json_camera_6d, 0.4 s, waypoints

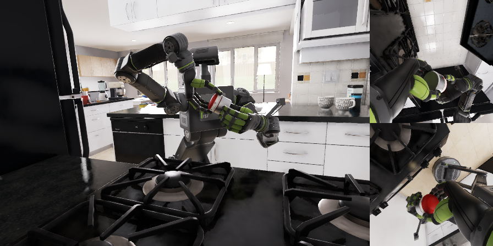R 97 -72 712, 89 46 -2, -41 79 45, 55, tips 15 13 124, 21 83 126, 4 83 125, -13 75 122, -28 78 109. L 137 -54 714, -88 -47 2, 21 -36 91, 55, tips 16 -12 125, 21 -82 126, 4 -83 126, -12 -76 122, -27 -78 109. Camera 1184, -5 -98 -19
{"right": {"position": [0.097, -0.072, 0.712], "rotation": [-0.226, 0.392, -0.892, -0.406, 0.794, 0.452], "gripper": 0.055, "thumb": [0.015, 0.013, 0.124], "index": [0.021, 0.083, 0.126], "middle": [0.004, 0.083, 0.125], "ring": [-0.013, 0.075, 0.122], "little": [-0.028, 0.078, 0.109]}, "left": {"position": [0.137, -0.054, 0.714], "rotation": [0.416, -0.806, -0.422, 0.214, -0.365, 0.906], "gripper": 0.055, "thumb": [0.016, -0.012, 0.125], "index": [0.021, -0.082, 0.126], "middle": [0.004, -0.083, 0.126], "ring": [-0.012, -0.076, 0.122], "little": [-0.027, -0.078, 0.109]}}

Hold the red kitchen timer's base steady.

{"right": {"position": [0.095, -0.070, 0.713], "rotation": [-0.447, 0.836, -0.318, -0.130, 0.291, 0.948], "gripper": 0.040, "thumb": [0.018, 0.042, 0.118], "index": [0.019, 0.064, 0.123], "middle": [0.004, 0.072, 0.124], "ring": [-0.012, 0.073, 0.121], "little": [-0.028, 0.078, 0.109]}, "left": {"position": [0.138, -0.054, 0.714], "rotation": [0.409, -0.809, -0.422, 0.213, -0.365, 0.906], "gripper": 0.040, "thumb": [0.015, -0.029, 0.123], "index": [0.020, -0.072, 0.125], "middle": [0.005, -0.076, 0.125], "ring": [-0.012, -0.076, 0.122], "little": [-0.027, -0.078, 0.109]}}
